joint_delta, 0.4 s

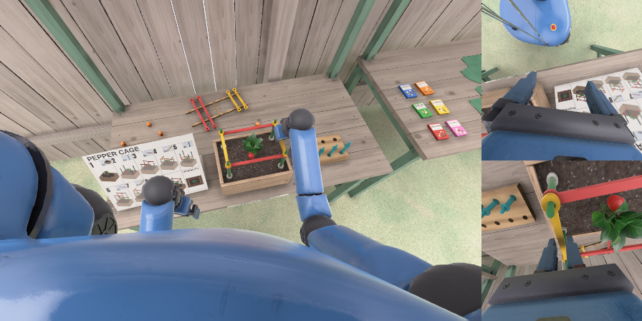R joints -17 15 95 2 -89 -6, 576 -57 934, 33 14 -93, -39 92 0, 21. L joints 10 -35 143 0 -108 -10, 212 238 935, 0 0 -100, 0 100 0, 94. Torso joints 748. Base. Camera 91 12 1653, 43 9 -90, 19 -98 0

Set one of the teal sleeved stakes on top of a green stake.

R521507554497450508503 L498500500500500502500 B500500500
